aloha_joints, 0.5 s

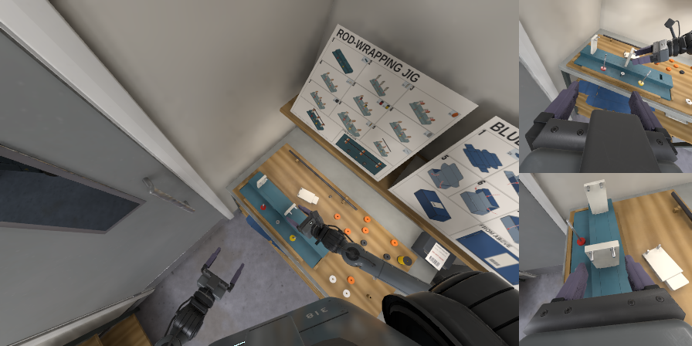R joints -36 37 -26 106 7 -8 -162, 289 -212 101, 70 34 -62, 43 -90 0, 68. L joints -52 31 -15 120 -16 4 -2, 201 104 201, 60 -68 -42, -75 -66 0, 94. Torso joints 650. Base. Camera 213 -17 957, 34 -11 -93, -31 -95 0
[-0.904, 0.547, -0.267, 2.090, -0.279, 0.065, -0.034, 1.00, -0.624, 0.649, -0.451, 1.843, 0.116, -0.143, -2.821, 0.72, 0.650, 0.000, 0.000, 0.000]

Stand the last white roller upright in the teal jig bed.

[-0.903, 0.547, -0.267, 2.090, -0.278, 0.065, -0.035, 1.00, -0.755, 0.703, -0.387, 2.037, 0.120, -0.277, -2.648, 0.77, 0.650, 0.000, 0.000, 0.000]
